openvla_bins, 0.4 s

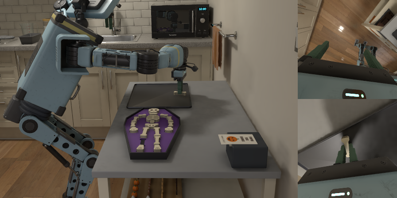R 169 -42 1822, 3 95 31, -29 31 -91, 12. L -269 -487 2272, 3 95 31, 32 29 -90, 110. Base. Camera 555, -3 -95 -31

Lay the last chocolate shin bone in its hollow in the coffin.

128 120 125 128 128 128 19 128 128 128 128 128 128 255 128 128 128
